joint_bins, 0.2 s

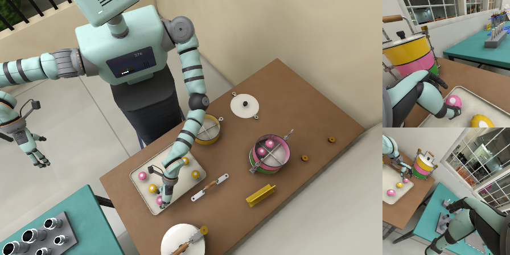R joints -32 92 66 129 117 -91 62, 367 -390 333, 0 0 -100, 100 0 0, 81, tips 13 -10 103, 18 89 104, 3 90 105. L joints 63 8 -42 58 51 -55 66, 621 -100 61, -6 -49 -87, -99 13 0, 31, tips 13 -10 105, 13 -69 105, 6 -37 62. Torso joints 222. Base. Camera 794 34 1020, -41 11 -90, 36 93 -6

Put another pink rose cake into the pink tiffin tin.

128 128 128 128 128 128 128 255 128 128 128 128 128 128 128 128 128 127 127 127 126 127 131 126 89 128 125 128 128 130 128 128 128 128 128 128 128 128
